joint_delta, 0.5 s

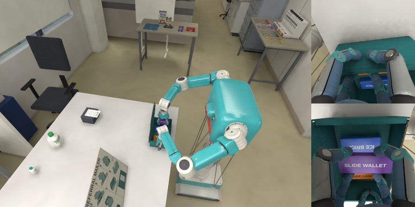R joints 70 17 -64 79 69 -94 -64, 460 -17 992, 1 -1 -100, -70 71 -1, 52, tips 0 -32 123, 32 0 122, 0 34 123, -33 0 122. L joints 55 42 -63 97 73 -80 -81, 441 154 938, -3 -16 -99, 79 60 -12, 15, tips 0 16 122, 13 0 122, 0 -12 122, -9 0 122. Torso joints 567. Base. Camera 415 871 2097, 9 -70 -71, -99 -14 2

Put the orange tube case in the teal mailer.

R470470471428470555445485t499516495i484492495m492483495r524493491 L499499500498501503494485t501488494i478502486m504520487r520502486
